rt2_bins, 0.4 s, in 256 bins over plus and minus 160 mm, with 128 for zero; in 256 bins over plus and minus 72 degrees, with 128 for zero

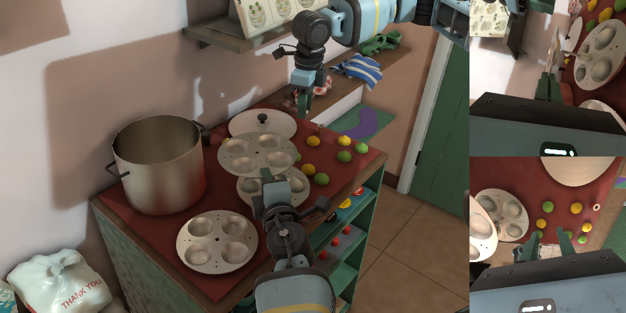R 432 -383 180, 1 0 -100, -13 -99 0, 35. L 466 -124 162, 45 -89 -3, -2 3 -100, 3. Base. Camera 304 495 699, 28 -75 -60, -95 -32 -4

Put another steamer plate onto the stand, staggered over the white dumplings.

0 128 128 128 128 128 128 173 120 111 114 126 126 109 255 128 128 128
